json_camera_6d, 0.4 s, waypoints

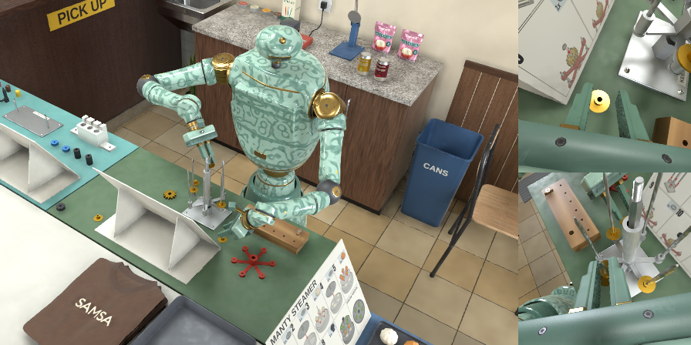R -178 -43 1850, 36 93 4, -80 33 -50, 12. L -123 207 1804, -69 34 64, 39 -57 72, 30. Base. Camera 1356, 6 -77 -63
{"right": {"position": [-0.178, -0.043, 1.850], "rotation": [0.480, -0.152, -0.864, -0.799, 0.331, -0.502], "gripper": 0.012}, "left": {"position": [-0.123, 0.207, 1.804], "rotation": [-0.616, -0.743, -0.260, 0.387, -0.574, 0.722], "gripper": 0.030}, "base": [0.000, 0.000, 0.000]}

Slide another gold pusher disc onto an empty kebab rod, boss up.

{"right": {"position": [-0.183, 0.023, 1.904], "rotation": [0.465, -0.152, -0.872, -0.802, 0.346, -0.487], "gripper": 0.000}, "left": {"position": [-0.123, 0.208, 1.804], "rotation": [-0.616, -0.743, -0.260, 0.387, -0.573, 0.722], "gripper": 0.030}, "base": [0.000, 0.001, 0.000]}
